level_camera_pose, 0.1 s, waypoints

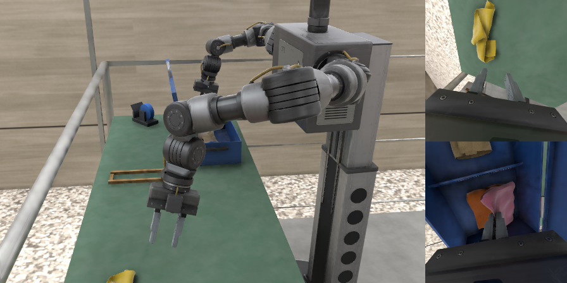R -54 687 1928, -24 97 -3, -96 -25 -14, 3. L -110 602 791, -23 93 -30, 96 26 7, 40. Base. Camera 786, 0 41 91, 100 0 0
R486672732476597497404475486003 L472651448477593470596526507040 B500500500

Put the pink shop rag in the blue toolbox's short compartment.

R491678732475597502404475486000 L472651448477593471596526507040 B501500500
